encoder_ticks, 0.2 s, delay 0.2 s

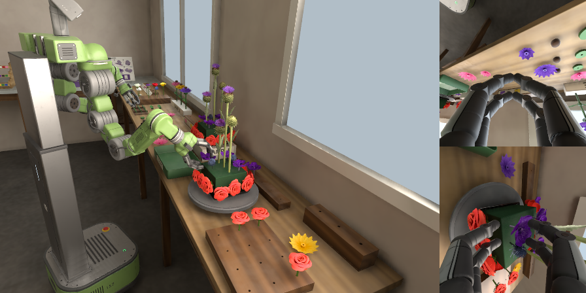R joints 84 2 45 84 90 -132 4, 291 -658 1023, 68 -23 -70, 67 -22 71, 47, tips 18 -29 146, 18 34 147, -18 31 146, -18 -30 146. L joints 30 -10 67 73 114 -163 -72, 506 271 1012, 34 -48 -81, 76 64 -5, 0, tips 19 8 146, 18 -5 146, -18 -7 146, -18 6 146. Torso joints 692. Base. Camera -406 -1426 1530, 66 64 -40, 71 -70 4
3006,2073,2565,3007,3077,546,2089,47,18,-29,146,18,34,147,-18,31,146,-18,-30,146,2386,1935,2806,2876,3350,197,1231,0,19,8,146,18,-5,146,-18,-7,146,-18,6,146,692,0,0,2048

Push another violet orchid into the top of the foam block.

3004,2074,2560,3007,3070,549,2083,30,18,-29,146,18,25,146,-18,29,146,-18,-30,146,2385,1935,2807,2876,3350,197,1232,0,19,5,145,18,-1,145,-18,-3,144,-18,3,144,692,0,0,2048
